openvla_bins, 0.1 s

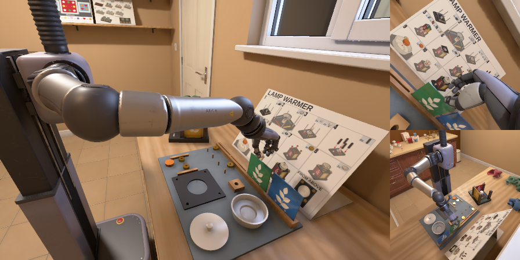R 209 72 546, 12 85 51, 92 -28 26, 15, tips 13 25 105, 20 53 106, 6 53 105, -8 34 55. Base. Camera 458, 2 -88 -47

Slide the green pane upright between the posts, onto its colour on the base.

128 135 132 128 126 127 47 128 128 128 128 128 128 128 128 128 128 128 128 128 128 128
